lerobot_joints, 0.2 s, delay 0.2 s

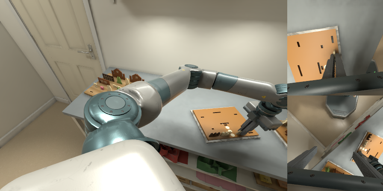R joints 104 17 -84 90 -76 100 -106, 601 -25 300, 0 0 -100, 0 100 0, 128. L joints 75 31 -77 84 -104 93 36, 681 192 44, 0 0 -100, -27 -96 0, 5. Torso joints 754. Base. Head 69 43. Camera 87 78 604, 26 68 -68, 93 -36 0
{"right_j1.pos": 104.3, "right_j2.pos": 17.2, "right_j3.pos": -84.1, "right_j4.pos": 89.7, "right_j5.pos": -76.4, "right_j6.pos": 100.0, "right_j7.pos": -105.5, "right_grip.pos": 100, "left_j1.pos": 74.6, "left_j2.pos": 31.2, "left_j3.pos": -77.2, "left_j4.pos": 84.5, "left_j5.pos": -103.7, "left_j6.pos": 93.3, "left_j7.pos": 35.9, "left_grip.pos": 4, "t1.pos": 753.5, "forward.pos": 0.0, "left.pos": 0.0, "turn_left.pos": 0.0, "pan.pos": 69.0, "tilt.pos": 43.0}

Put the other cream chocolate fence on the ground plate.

{"right_j1.pos": 104.3, "right_j2.pos": 17.2, "right_j3.pos": -84.1, "right_j4.pos": 89.7, "right_j5.pos": -76.4, "right_j6.pos": 100.0, "right_j7.pos": -105.5, "right_grip.pos": 100, "left_j1.pos": 74.7, "left_j2.pos": 31.2, "left_j3.pos": -77.1, "left_j4.pos": 84.6, "left_j5.pos": -103.5, "left_j6.pos": 93.4, "left_j7.pos": 35.9, "left_grip.pos": 14, "t1.pos": 753.5, "forward.pos": 0.1, "left.pos": -0.1, "turn_left.pos": 0.0, "pan.pos": 69.0, "tilt.pos": 43.0}
